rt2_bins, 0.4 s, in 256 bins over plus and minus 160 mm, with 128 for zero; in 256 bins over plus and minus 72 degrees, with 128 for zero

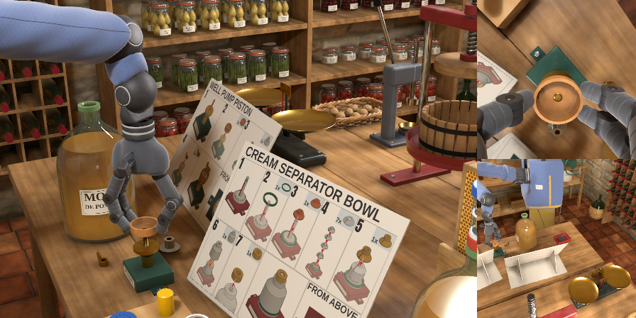R 716 -450 130, -1 0 -100, -87 49 1, 49, tips 0 -36 176, 15 35 178, -15 36 178. Base. Camera 699 -1612 729, 16 91 -38, 98 -18 -2

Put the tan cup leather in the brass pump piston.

0 128 127 105 128 128 128 198 128 128 128 128 128 128 128 128 128 128 128 128
